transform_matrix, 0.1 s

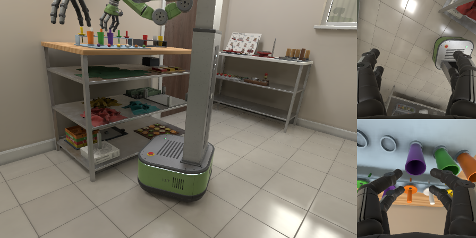R 566 -100 979, 33 -8 -94, 24 97 0, 49, tips 18 -32 147, 18 33 146, -18 32 147, -18 -32 147. L 333 505 986, 0 0 -100, 0 -100 0, 126, tips 18 74 147, 18 -74 147, -18 -74 147, -18 74 147. Base. Camera -342 1299 962, 25 -91 -34, -95 -29 7
right matrix: -0.912 0.240 0.332 0.566 0.225 0.971 -0.083 -0.100 -0.342 -0.001 -0.940 0.979; gripper: 0.049; thumb: 0.018 -0.032 0.147; index: 0.018 0.033 0.146; middle: -0.018 0.032 0.147; ring: -0.018 -0.032 0.147
left matrix: 1.000 0.000 -0.002 0.333 0.000 -1.000 -0.002 0.505 -0.002 0.002 -1.000 0.986; gripper: 0.126; thumb: 0.018 0.074 0.147; index: 0.018 -0.074 0.147; middle: -0.018 -0.074 0.147; ring: -0.018 0.074 0.147
base: 0.000 0.000 0.000

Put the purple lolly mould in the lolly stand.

right matrix: -0.912 0.240 0.332 0.567 0.225 0.971 -0.083 -0.101 -0.342 -0.001 -0.940 0.969; gripper: 0.043; thumb: 0.018 -0.026 0.147; index: 0.018 0.028 0.146; middle: -0.018 0.026 0.147; ring: -0.018 -0.026 0.147
left matrix: 1.000 0.000 -0.001 0.333 0.000 -1.000 -0.001 0.505 -0.001 0.001 -1.000 0.986
